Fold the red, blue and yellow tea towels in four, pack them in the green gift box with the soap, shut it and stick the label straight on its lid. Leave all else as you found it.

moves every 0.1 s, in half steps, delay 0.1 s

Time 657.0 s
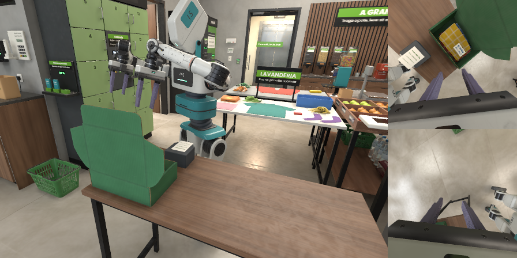C522 R388566553480597484575526561060e390527636 L446566481480597484424474440060e523526465

R500500503 B512501528
L498500501 B508501518
B503500509
R498498504 L500498503
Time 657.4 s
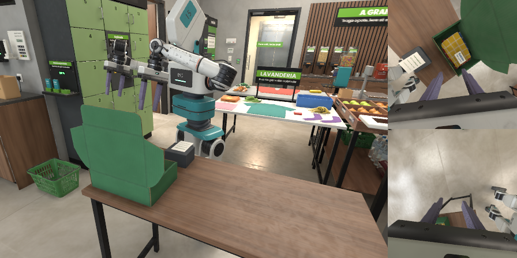C522 R388566540481597482570526566060e383527621 L450566473481597483429474435060e530526463

B500500501
R501500502 B502500503
B503500505
B503500506
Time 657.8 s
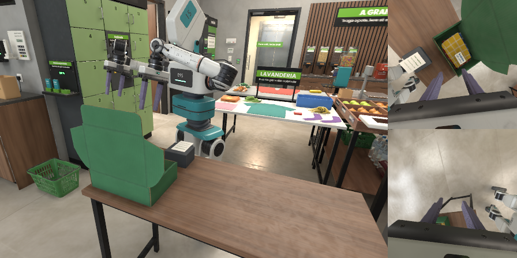C522 R388566540481596482570526567060e382527620 L451566473481597482429474434060e531526463

B503500507
B504500509
L500500500 B505500510
R499500498 B505500511
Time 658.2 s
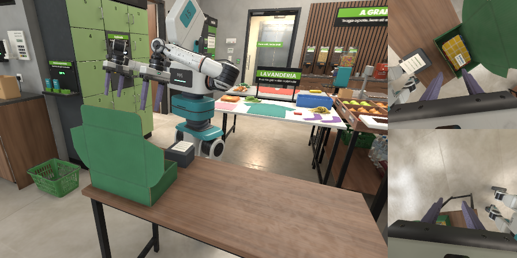C522 R388566535482596481568526569060e380527615 L453566470482597482431474432060e533526462

B505500513
B506500514
R500500500500502500500 B506500514
B506500515
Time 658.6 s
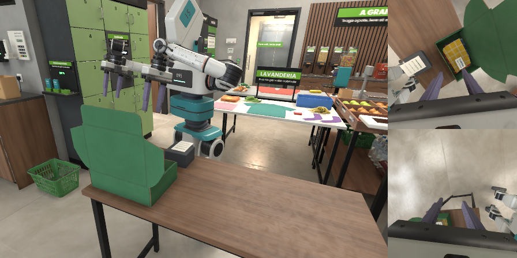C522 R389566529482596481565526571060e378527610 L456566466482597481434474430060e536526462

R500500500 B507500516
B507500516
B507500516
B508500517
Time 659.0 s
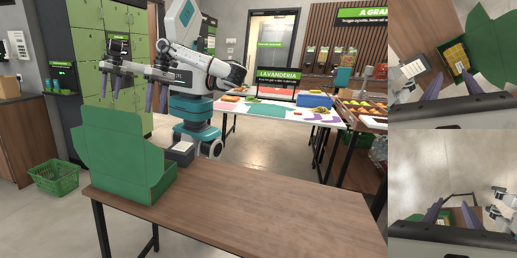C522 R390566520483597480562526574060e374527599 L460566461484597480438474426060e541526461

B508500518
B507500518
B507500517
B507500516
